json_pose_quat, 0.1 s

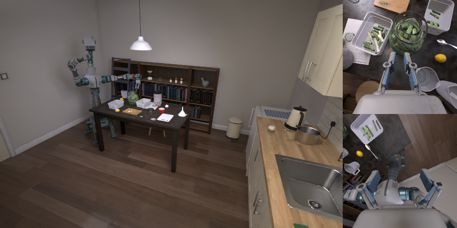R 436 -119 529, 0 0 -100, 0 -100 0, 96. L 506 526 237, 46 -49 -74, -72 -69 1, 20. Base. Camera 3035 -819 1022, -71 58 -40, 63 78 3
{"right": {"position": [0.436, -0.119, 0.529], "rotation": [0.001, 1.000, -0.001, -0.001], "gripper": 0.096}, "left": {"position": [0.506, 0.526, 0.237], "rotation": [0.146, 0.860, -0.362, 0.329], "gripper": 0.020}, "base": [0.000, 0.000, 0.000]}

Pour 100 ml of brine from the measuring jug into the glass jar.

{"left": {"position": [0.471, 0.553, 0.207], "rotation": [0.175, 0.830, -0.419, 0.325]}}
